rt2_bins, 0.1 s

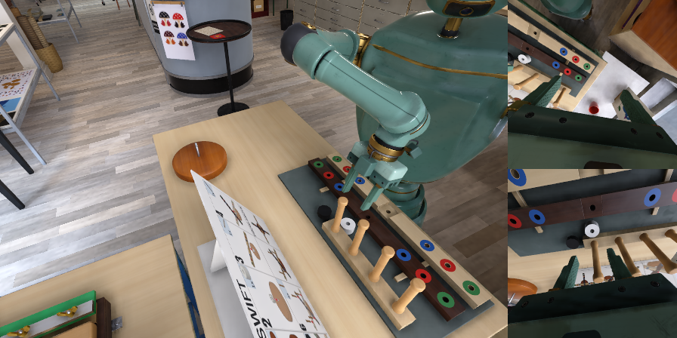R 475 35 133, 28 -9 -95, 26 96 -1, 53. L 421 326 278, 0 0 -100, 0 100 0, 110. Base. Camera 918 186 625, -47 -55 -69, -72 69 -5

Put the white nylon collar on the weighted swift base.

0 131 128 117 127 127 126 133 128 128 128 128 128 128 0 128 128 128
